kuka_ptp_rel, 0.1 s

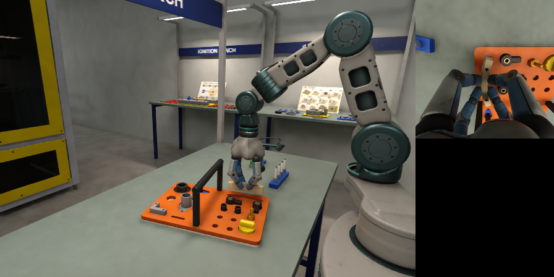R joints 70 -75 14 119 0 47 -56, 445 -130 67, -1 0 -100, 50 87 0, 20, tips 0 -20 156, 19 0 156, 0 19 157, -19 0 156. Torso joints 591. Base. Camera 131 551 413, 55 -80 -26, -82 -57 1

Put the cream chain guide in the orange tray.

PTP_REL {A1 -0.13, A2 0.05, A3 0.62, A4 0.19, A5 0.03, A6 -0.78, A7 0.06}
GRIP(4.8)
